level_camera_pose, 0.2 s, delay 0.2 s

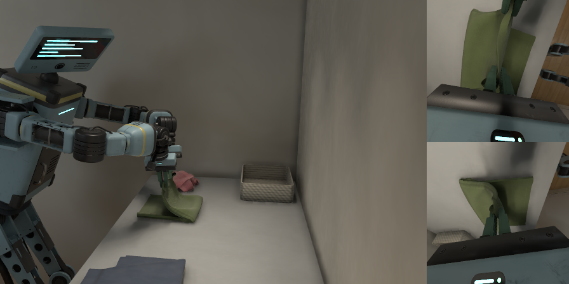R -171 541 1877, 10 95 31, -99 9 6, 6. L -166 544 1996, 7 96 -28, -99 9 7, 9. Base. Camera 682, 1 20 98, 100 -3 0
R457635719510595531401509506006 L458636749507596472401509507009 B500500500

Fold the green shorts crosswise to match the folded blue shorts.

R448639720517594530402516506006 L450640750513595471402516507005
